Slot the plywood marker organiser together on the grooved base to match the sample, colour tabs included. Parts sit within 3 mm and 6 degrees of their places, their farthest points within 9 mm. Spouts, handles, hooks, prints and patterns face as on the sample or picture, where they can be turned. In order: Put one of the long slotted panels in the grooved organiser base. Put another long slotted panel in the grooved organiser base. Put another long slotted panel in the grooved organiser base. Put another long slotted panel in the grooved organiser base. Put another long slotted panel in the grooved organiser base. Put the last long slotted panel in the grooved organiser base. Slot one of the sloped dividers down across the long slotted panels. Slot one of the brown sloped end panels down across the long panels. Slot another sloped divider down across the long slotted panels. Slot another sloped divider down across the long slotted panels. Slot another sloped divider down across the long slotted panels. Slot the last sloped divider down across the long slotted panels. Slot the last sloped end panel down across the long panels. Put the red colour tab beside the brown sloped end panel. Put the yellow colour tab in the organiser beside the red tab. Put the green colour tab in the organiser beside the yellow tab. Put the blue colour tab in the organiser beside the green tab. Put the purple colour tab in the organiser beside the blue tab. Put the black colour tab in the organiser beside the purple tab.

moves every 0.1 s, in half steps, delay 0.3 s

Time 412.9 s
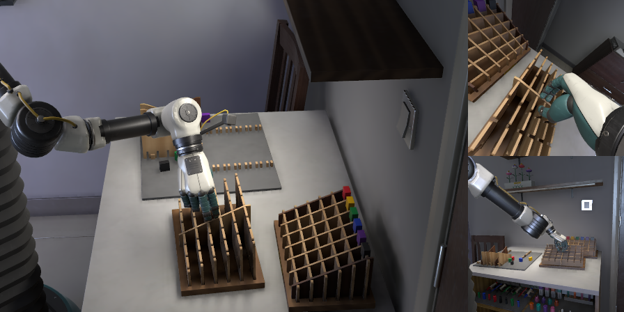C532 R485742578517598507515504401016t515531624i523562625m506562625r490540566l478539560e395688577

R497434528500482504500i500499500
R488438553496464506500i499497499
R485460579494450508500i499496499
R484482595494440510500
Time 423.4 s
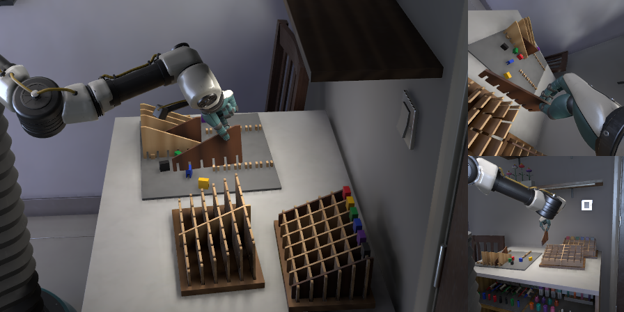C532 R493710607538592511485495599000t516538624i524553625m507554625r490543556l478541551e403667562

hold
R496508506500502504500
R498522504502502510500
R498526504
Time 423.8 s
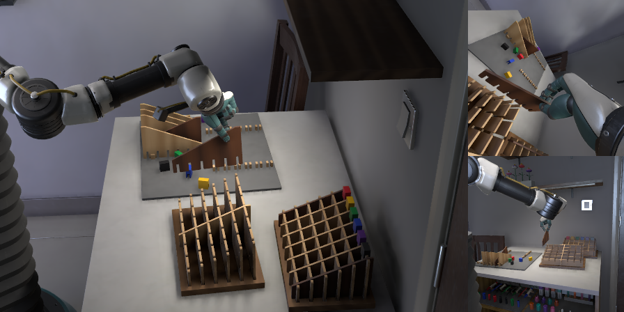C532 R493710607538592511485494599000t516538624i524553625m507554625r490543556l478541551e403667562

R498522504502500504500
R496512502
hold
hold
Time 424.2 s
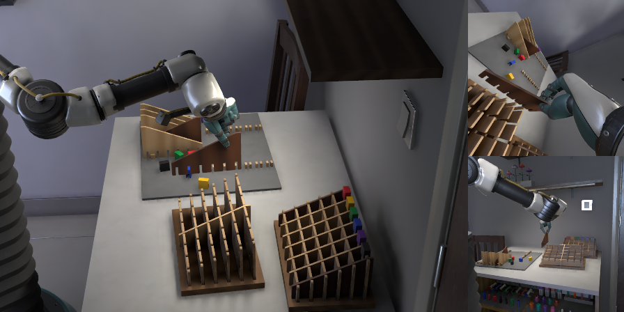C532 R493715607534593512487492599000t516538624i524553625m507554625r490543556l478541551e404670566

hold
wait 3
R502494496500502502500
R504494494
R502494498
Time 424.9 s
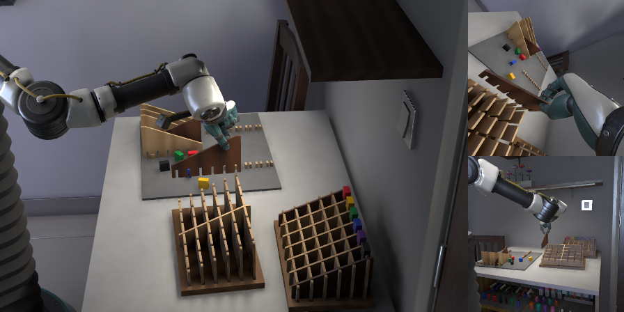C532 R493716608534593512486492599000t516538624i524553625m507554625r490543556l478541551e404671567

hold
hold
hold
hold
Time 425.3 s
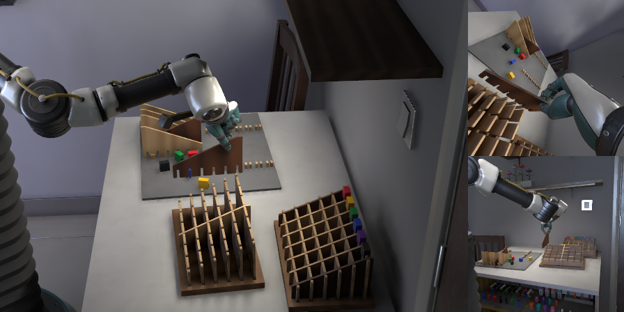C532 R494715607533594512487492599000t516538624i524553625m507554625r490543556l478541551e405671568

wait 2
R498498502
R498504502
R498506502
R496508502
R496508500
R496508500
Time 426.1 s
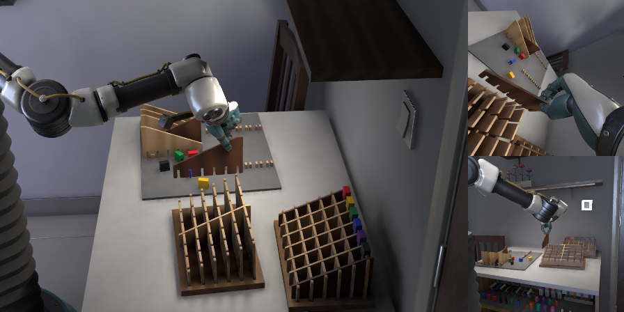C532 R494716607533594512487492599000t516538624i524553625m507554625r490543556l478541551e405671569

R496506500
R496508500
R496510500
R498510502
